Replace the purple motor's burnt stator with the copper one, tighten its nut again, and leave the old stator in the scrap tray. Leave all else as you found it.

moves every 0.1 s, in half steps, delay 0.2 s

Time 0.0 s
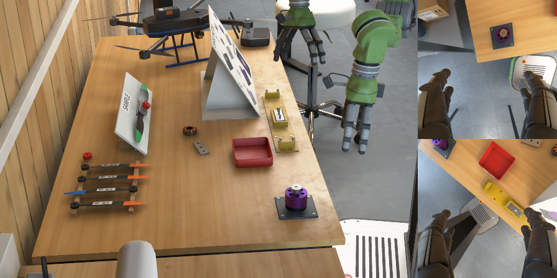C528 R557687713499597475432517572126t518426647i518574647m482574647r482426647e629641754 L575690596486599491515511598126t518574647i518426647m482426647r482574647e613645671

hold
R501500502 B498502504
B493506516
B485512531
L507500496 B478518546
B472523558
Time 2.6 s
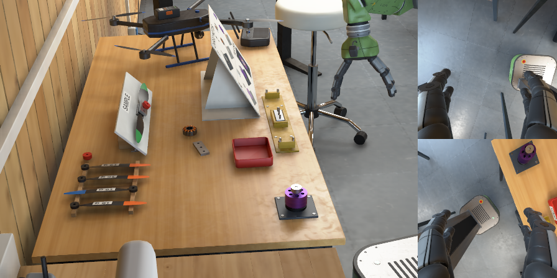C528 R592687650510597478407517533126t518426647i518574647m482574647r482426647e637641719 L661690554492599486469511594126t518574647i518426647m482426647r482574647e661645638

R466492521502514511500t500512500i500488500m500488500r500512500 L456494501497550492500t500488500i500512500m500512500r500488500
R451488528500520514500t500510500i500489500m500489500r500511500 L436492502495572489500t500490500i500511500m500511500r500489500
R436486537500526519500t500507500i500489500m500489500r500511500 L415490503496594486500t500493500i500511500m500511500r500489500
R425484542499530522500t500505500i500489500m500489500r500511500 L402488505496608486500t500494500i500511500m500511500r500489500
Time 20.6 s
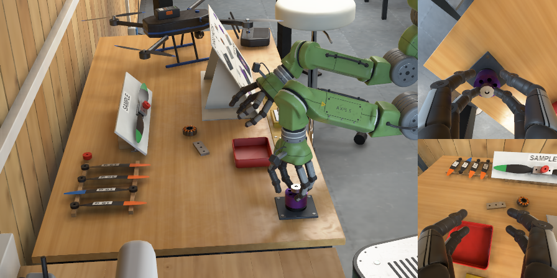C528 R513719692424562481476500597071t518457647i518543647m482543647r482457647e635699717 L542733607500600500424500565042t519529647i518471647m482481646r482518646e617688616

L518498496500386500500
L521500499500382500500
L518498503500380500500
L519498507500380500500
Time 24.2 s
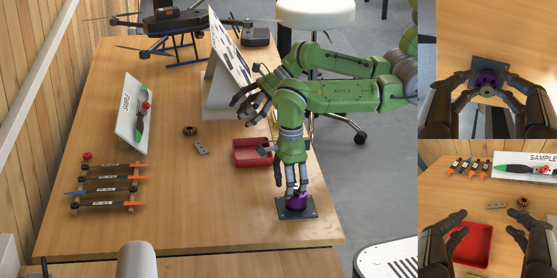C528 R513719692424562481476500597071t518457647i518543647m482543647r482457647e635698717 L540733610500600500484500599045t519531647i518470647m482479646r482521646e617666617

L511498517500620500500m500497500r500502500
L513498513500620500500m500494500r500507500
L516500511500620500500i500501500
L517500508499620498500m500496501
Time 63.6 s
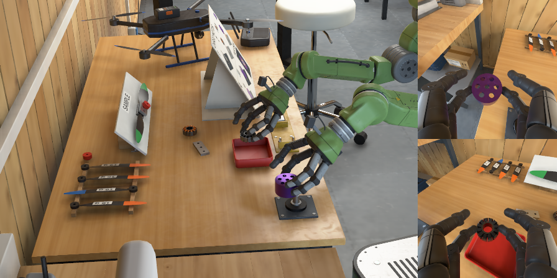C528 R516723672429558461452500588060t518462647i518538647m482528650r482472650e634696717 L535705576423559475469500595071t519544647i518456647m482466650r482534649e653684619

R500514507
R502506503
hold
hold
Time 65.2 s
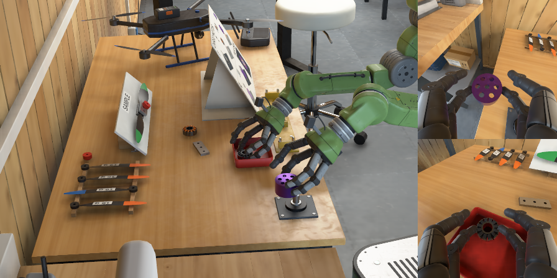C528 R514740674430558458449501586060t518462647i518538647m482528650r482472650e633699717 L535705576423559475469500595071t519544647i518456647m482466650r482534649e653684619

hold
Rm500506500r500491500
Rm500509500r500488500
Rm500512500r500488500
R500500500m500505499r500495499
Rm500500498r500501498
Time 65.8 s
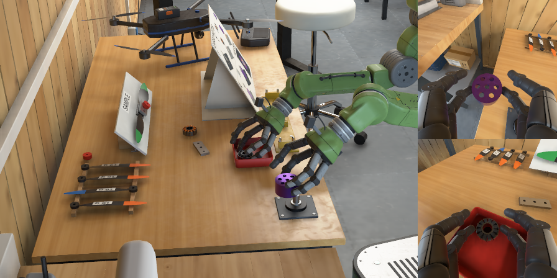C528 R514740674430558458449501586060t518462647i518538647m482534650r482464650e633699717 L535705576423559475469500595071t519544647i518456647m482466650r482534649e653684619

Rm500498498
R503500501m500498498r500503498
Rm500498498r500502498
hold
Rm500500499
hold
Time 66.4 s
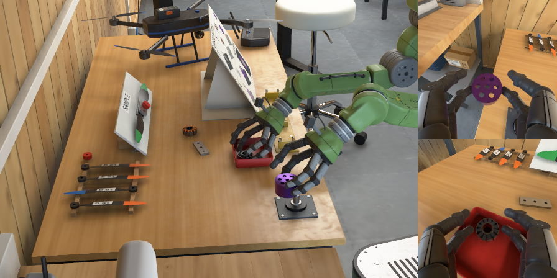C528 R514740674430558458449501586060t518462647i518538647m482534647r482465647e633699717 L535705576423559475469500595071t519544647i518456647m482466650r482534649e653684619

hold
R501490502m500504500r500497500
R501482502
R499468503r500497500
R495454508500502500500
R486442516502506499500
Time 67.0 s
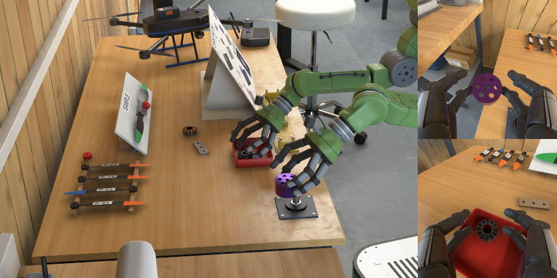C528 R514738674430558458449501586060t518462647i518538647m482537647r482463647e633699717 L535705576423559475469500595071t519544647i518456647m482466650r482534649e653684619

R478436525502510499500
R465442538501516497500
R453454550502520496500
R442470562503524498500
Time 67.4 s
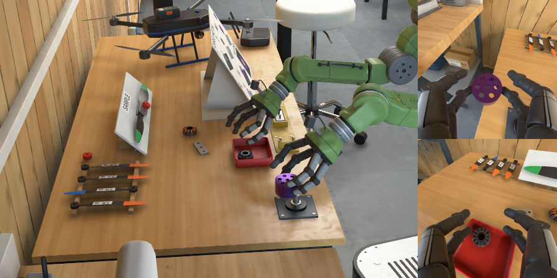C528 R510726679428559462454501589060t518462647i518538647m482538647r482462647e631697716 L535705576423559475469500595071t519544647i518456647m482466650r482534649e653684619

R436484571502528499500
R432492576502528499500
R431496578503530501500
R429498579502530503500
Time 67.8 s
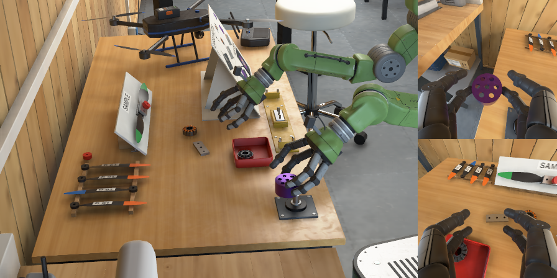C528 R497721692424560476470500595060t518462647i518538647m482538647r482462647e622694716 L535705576423559475469500595071t519544647i518456647m482466650r482534649e653684619

R432500576500530504500
R438506571500528504500
R446514562501526506500
R459524547501522506500
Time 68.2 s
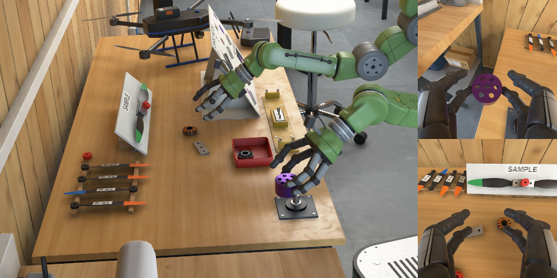C528 R482721709420559492491500600060t518462647i518538647m482538647r482462647e610692716 L535705576423559475469500595071t519544647i518456647m482466650r482534649e653684619

R472534534501516506500
R485540521500512504500
R493538511500508504500
R496528505499506503500
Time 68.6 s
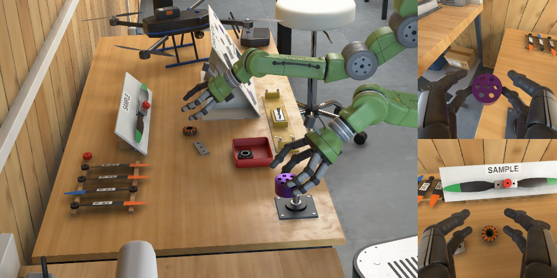C528 R473727719418557504505499600060t518462647i518538647m482538647r482462647e603692717 L535705576423559475469500595071t519544647i518456647m482466650r482534649e654684619

R498518504
R501508502
hold
hold
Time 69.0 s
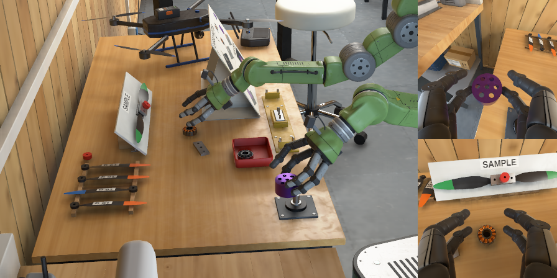C528 R472733720417556507508500600060t518462647i518538647m482538647r482462647e601693717 L535705576423559475469500595071t519544647i518456647m482466650r482534649e654684619

hold
R500506500
R499514498501502502500
R498522497
R498528497
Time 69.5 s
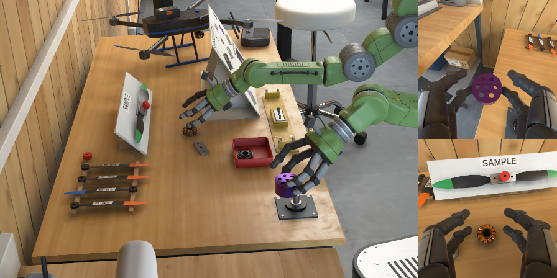C528 R472734720417555507508500600060t518462647i518538647m482538647r482462647e601693717 L535705576423559475469500595071t519544647i518456647m482466650r482534649e654684619

R501530497
R502526499
R502518499
R503512501
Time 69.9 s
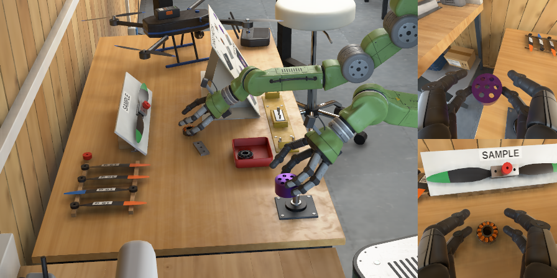C528 R471740720417555508509500600060t518462647i518538647m482538647r482462647e600694716 L535705576423559475469500595071t519544647i518456647m482466650r482534649e654684619

hold
hold
hold
hold
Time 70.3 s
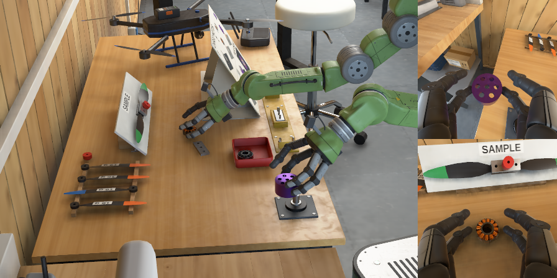C528 R472742720417555508509499600060t518462647i518538647m482538647r482462647e600694716 L535705576423559475469500595071t519544647i518456647m482466650r482534649e654684619

Rm500492500r500508500
Rm500493502r500508502
Rm500493502
Rm500493502r500507502
Rm500491501r500509501
Rm500490500r500510500
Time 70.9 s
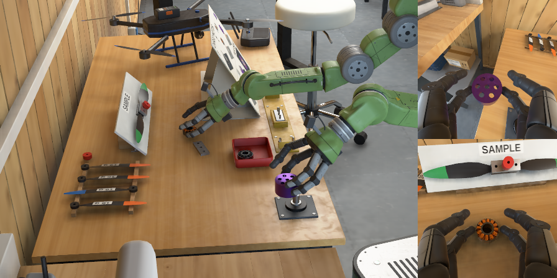C528 R472742720417555508509499600060t518462647i518538647m482532648r482469648e600694716 L535705576423559475469500595071t519544647i518456647m482466650r482534649e654684619

Rm500488499r500512499
R500500500m500488498r500512498
hold
hold
hold
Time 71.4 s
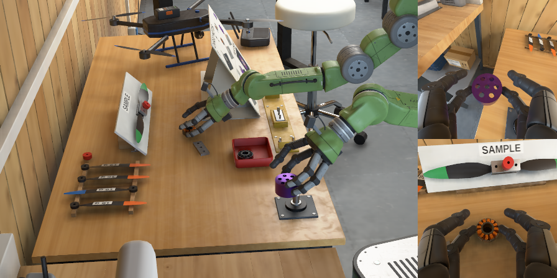C528 R471742720417555508509500600060t518462647i518538647m482528650r482472650e600694716 L535705576423559475469500595071t519544647i518456647m482466650r482534649e654684619

R503476501
R503452501
R500434500
R503440501
R503460501
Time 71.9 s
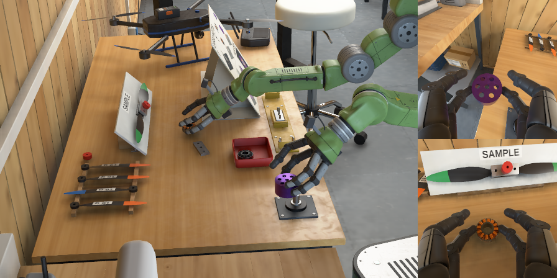C528 R472738720417555508509499600060t518462647i518538647m482528650r482472650e601694716 L535705577423559475469500595071t519544647i518456647m482466650r482534649e653684619

R502484499
R500496500
hold
hold
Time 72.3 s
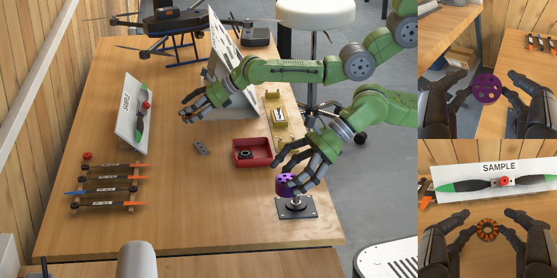C528 R472730719417555508509500600060t518462647i518538647m482528650r482472650e601692716 L535705576423559475469500595071t519544647i518456647m482466650r482534649e654684619

hold
hold
R503496501
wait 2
R506486494500498500500
R511472484499496498500
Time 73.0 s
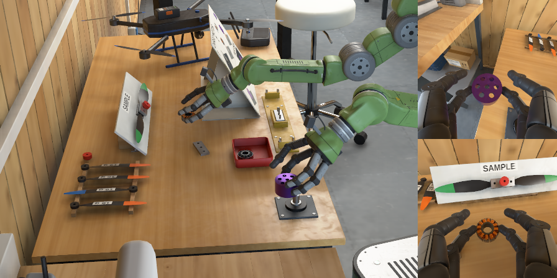C528 R472730720417555508509499600060t518462647i518538647m482528650r482472650e601692716 L535705577423559475469500595071t519544647i518456647m482466650r482534649e654684619

R522458467500492496500
R533452454501488494500
R544460438501484494500
R552474421500480493500
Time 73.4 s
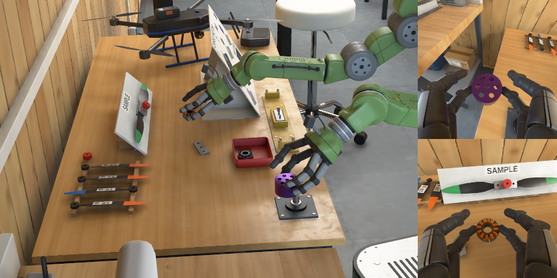C528 R474725716417556505506500600060t518462647i518538647m482528650r482472650e603692716 L535705577423559475469500595071t519544647i518456647m482466650r482534649e654684619

R558488412501478490500
R561494408502476492500
R562498407500474493500
R563498404499474494500
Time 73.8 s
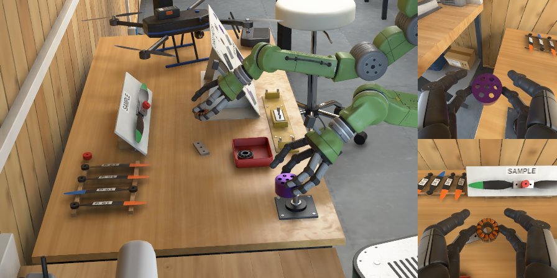C528 R484719700420560495493499600060t518462647i518538647m482528650r482472650e610691714 L535705576423559475469500595071t519544647i518456647m482466650r482534649e654684619

R563498404499474494500
R564500406500474496500
R564500406498472497500
R564498406497472499500
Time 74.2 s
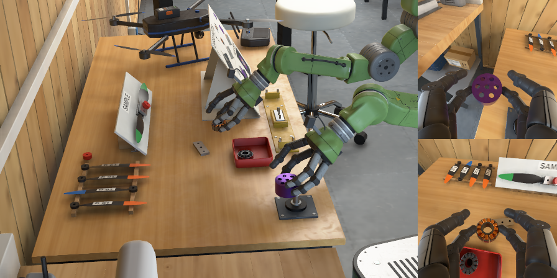C528 R497719680425564481475499597060t518462647i518538647m482528650r482472650e617692712 L535705576423559475469500595071t519544647i518456647m482466650r482534649e653684619

R564498406497472499500
R564498406497474499500
R565496408496474500500
R567494407497474502500
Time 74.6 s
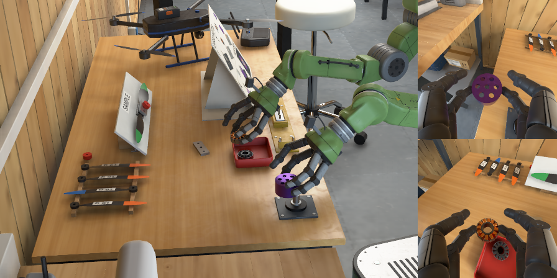C528 R510719660431564467457500590060t518462647i518538647m482528650r482472650e623692712 L535705576423559475469500595071t519544647i518456647m482466650r482534649e653684619

R565496408497472502500
R565496408495472503500
R565496408493474504500
R563496409494476506500
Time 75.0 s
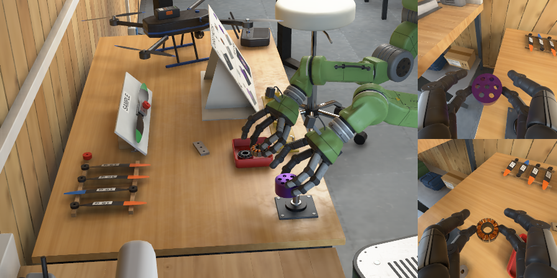C528 R524719640437563454441500581060t518462647i518538647m482528650r482472650e626692711 L535705576423559475469500595071t519544647i518456647m482466650r482534649e653684619

R560498415494476506500
R557502425494478506500
R544508442494484506500
R530514460495488503500
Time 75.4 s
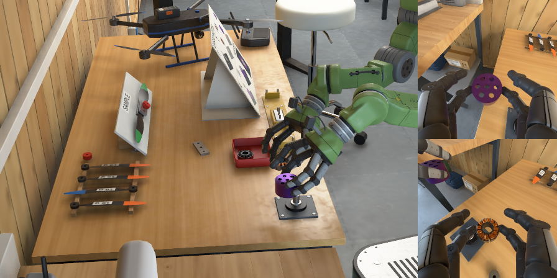C528 R537718620444559441428500569060t518462647i518538647m482528650r482472650e627693709 L535705576423559475469500595071t519544647i518456647m482466650r482534649e653684619

R517522478
R508528490498496501500
R504534500
R504530502
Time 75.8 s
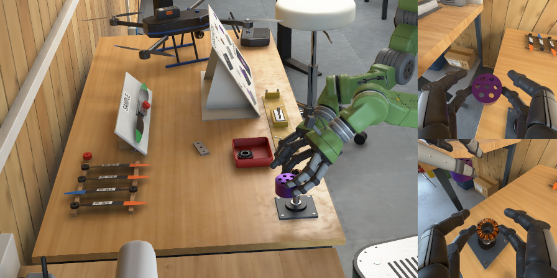C528 R544721610448555435422500562060t518462647i518538647m482528650r482472650e627694708 L535705576423559475469500595071t519544647i518456647m482466650r482534649e653684619

R502524503
R501514502
R501506502
hold
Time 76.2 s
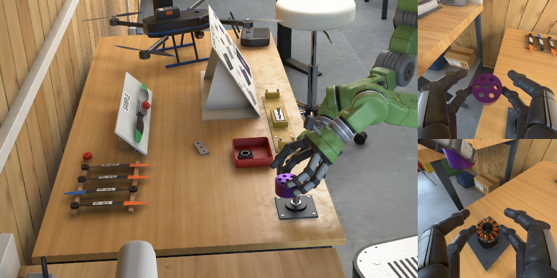C528 R544728610449555434421500562060t518462647i518538647m482528650r482472650e628696709 L535705576423559475469500595071t519544647i518456647m482466650r482534649e653684619

hold
R502500503
R502504503
R502512503
R504518502
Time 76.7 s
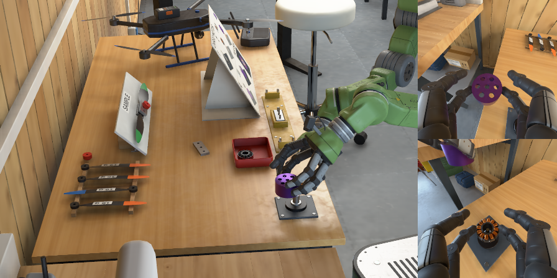C528 R544729610449555434421500562060t518462647i518538647m482528650r482472650e628696709 L535705576423559475469500595071t519544647i518456647m482466650r482534649e653684619

R503520501
R503522501
R501520502
R501516502
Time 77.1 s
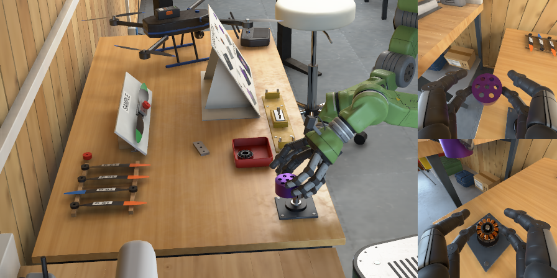C528 R544733610449555434421500562060t518462647i518538647m482528650r482472650e628697709 L535705576423559475469500595071t519544647i518456647m482466650r482534649e653684619

R502508503
hold
hold
hold
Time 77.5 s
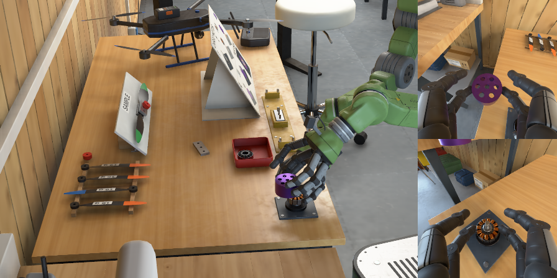C528 R544737610449555434421500562060t518462647i518538647m482528650r482472650e628697709 L535705576423559475469500595071t519544647i518456647m482466650r482534649e653684619

hold
R502500503
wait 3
Rm500511500r500489500
Rm500513500r500487500
Rm500514500r500486500
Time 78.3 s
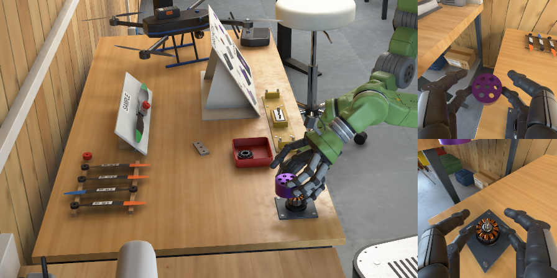C528 R544737610449555434421500562060t518462647i518538647m482528650r482471650e628697709 L535705576423559475469500595071t519544647i518456647m482466650r482534649e653684619

Rm500506499r500494499
Rm500500498r500500498
Rm500499498r500501498
Rm500498498r500502498
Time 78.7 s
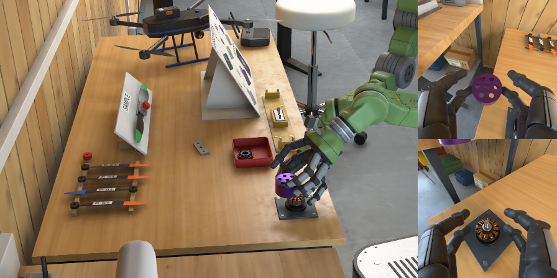C528 R544737610449555434421500562060t518462647i518538647m482541650r482459650e628697709 L535705576423559475469500595071t519544647i518456647m482466650r482534649e653684619

Rr500502498
Rm500499499
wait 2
R501492502
R501482502
R497468507500502500500
R491460515500504500500 L502498503
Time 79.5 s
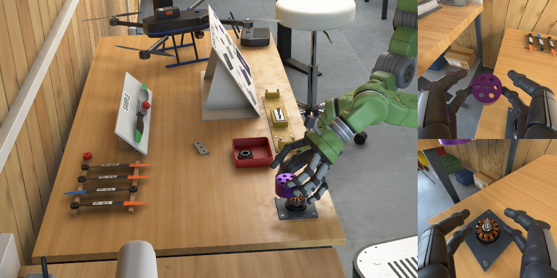C528 R544736610449555434421500562060t518462647i518538647m482538647r482462647e628697709 L535705576423559475469500595071t519544647i518456647m482466650r482534649e653684619

R479454527502508499500 L505502516500502500500
R467450542502510499500 L510508531500506500500
R454454559501514497500 L519520557500512500500
R447460570501518497500 L524528580499518498500
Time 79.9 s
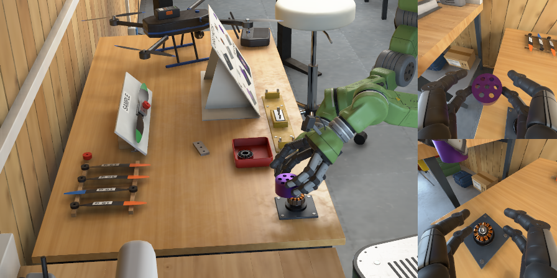C528 R542729613447556436423500564060t518462647i518538647m482538647r482462647e628696710 L535706577423559476470500595071t519544647i518456647m482466650r482534649e654684619

R442464576503522498500 L527532592499520498500
R439468580503522498500 L526530595500520500500
R436468582502522499500 L526530587503520501500
R436468582501522502500 L522528573501516502500
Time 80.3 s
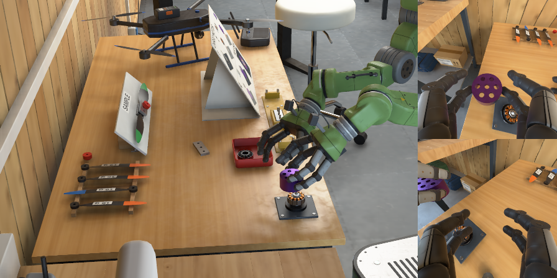C528 R531720627441557443431501573060t518462647i518538647m482538647r482462647e627694711 L539711593422560484481501598071t519544647i518456647m482466650r482534649e662686622

R436468580501524502500 L516528552501512502500
R436470580501524502500 L511532533500508500500
R436470580499522503500 L506532517
R438470579499522503500 L505534508500502500500
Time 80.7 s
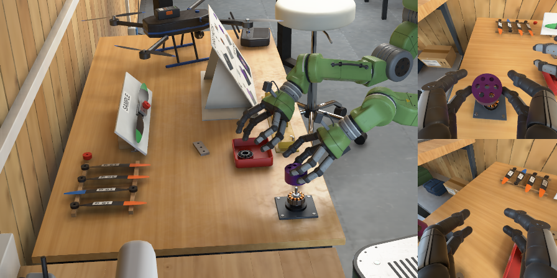C528 R517714645433558454444501583060t518462647i518538647m482538647r482462647e625692711 L544718608420559493492500600071t519544647i518456647m482466650r482534649e670687623

R446472572499520503500 L502532503
R455476561500518504500 L503530501
R468482543500512504500 L502522499
R481486526499508503500 L503514501
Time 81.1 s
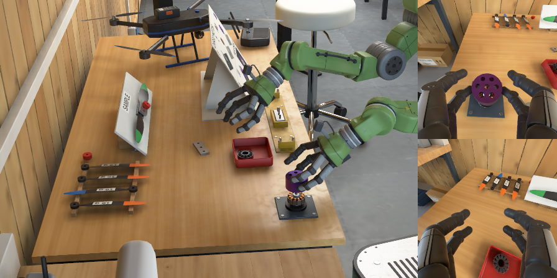C528 R503708661426557464457501590060t518462647i518538647m482538647r482462647e620690711 L544725611420560495494500600071t519544647i518456647m482466650r482534649e671688623

R493494511 L503506501
R499498506
hold
R503498501
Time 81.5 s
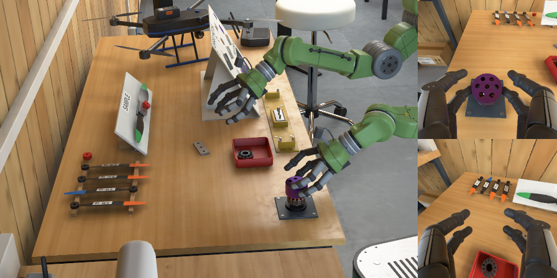C528 R498705668423555468462501593060t518462647i518538647m482538647r482462647e618690711 L544729611420560495494500600071t519544647i518456647m482466650r482534649e671689623

hold
hold
R502498499
hold
R502498499
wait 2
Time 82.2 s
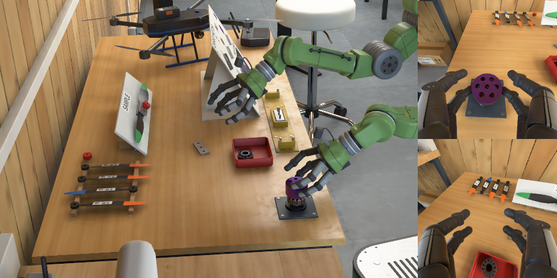C528 R498705668423555469463500593060t518462647i518538647m482538647r482462647e618690711 L544729610420560495494500600071t519544647i518456647m482466650r482534649e671689623

hold
L500500500
L498504501
L498512501
L501518502
L503522501
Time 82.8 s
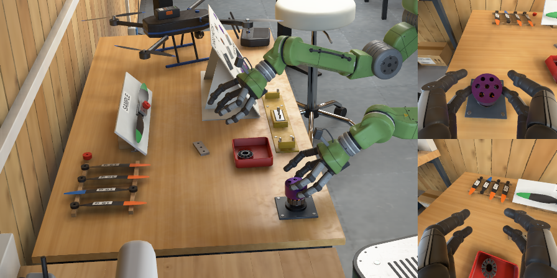C528 R498705668423555469463500593060t518462647i518538647m482538647r482462647e618690711 L544730611420559495494500600071t519544647i518456647m482466650r482534649e671689623

L504524500
L503524501
L502522499
hold
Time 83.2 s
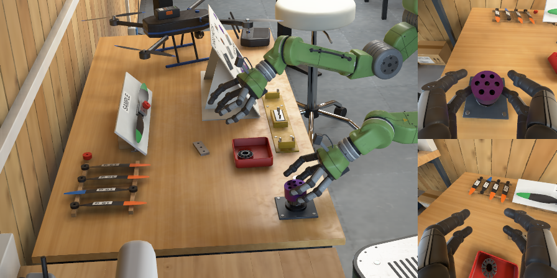C528 R498705668423555469463500593060t518462647i518538647m482538647r482462647e618690711 L544734611420559495494500600071t519544647i518456647m482466650r482533649e671690623

hold
L500500500
hold
Lm500490500r500510500
Lm500485500r500516500
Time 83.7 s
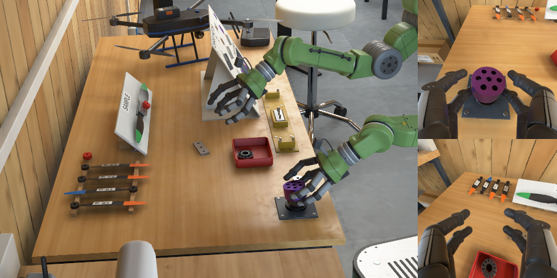C528 R498705668423555469463500593060t518462647i518538647m482538647r482462647e618690711 L544736610420560495494500600071t519544647i518456647m482470649r482532649e671691623

Lm500484500r500516500
Lm500488499r500511499
Lm500496498r500502498
Lm500500498r500498498
